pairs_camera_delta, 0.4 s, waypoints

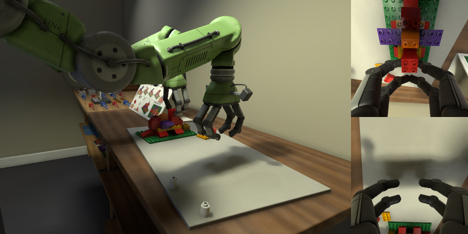R 116 54 616, 0 97 23, -82 13 -55, 35, tips 18 -26 131, 18 26 130, -18 26 131, -18 -26 131. L 8 -22 864, 12 95 30, -51 -20 83, 25, tips 18 20 146, 18 -21 145, -18 -5 141, -18 5 141. Base. Camera 1018, 0 -97 -23

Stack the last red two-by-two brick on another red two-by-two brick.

R: position x=+0 y=+0 z=+0 thumb thumb_x=+0 thumb_y=+0 thumb_z=+0 index index_x=+0 index_y=+0 index_z=+0 middle middle_x=+0 middle_y=+0 middle_z=+0 ring ring_x=+0 ring_y=+0 ring_z=+0 | L: position x=+0 y=-4 z=+0 grip=-15 thumb thumb_x=+0 thumb_y=-25 thumb_z=-11 index index_x=+0 index_y=+35 index_z=-17 middle middle_x=+0 middle_y=+17 middle_z=-10 ring ring_x=+0 ring_y=-17 ring_z=-10 | base forward=+0 left=+0 turn_left=+0.0
